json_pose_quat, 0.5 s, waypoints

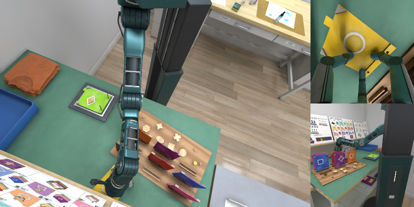R 260 560 17, 0 1 -100, -76 -65 0, 50, tips 0 -33 153, 28 16 152, -29 17 153. Base. Camera 215 558 863, -25 -39 -89, -95 26 15
{"arm": {"position": [0.260, 0.560, 0.017], "rotation": [0.003, -0.907, 0.421, 0.002], "gripper": 0.050, "thumb": [0.000, -0.033, 0.153], "index": [0.028, 0.016, 0.152], "middle": [-0.029, 0.017, 0.153]}, "base": [0.000, 0.000, 0.000]}

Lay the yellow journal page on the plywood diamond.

{"arm": {"position": [0.317, 0.504, 0.017], "rotation": [0.001, -0.823, 0.568, 0.000], "thumb": [0.000, -0.034, 0.153], "index": [0.029, 0.017, 0.153], "middle": [-0.028, 0.017, 0.153]}, "base": [0.001, 0.000, 0.000]}
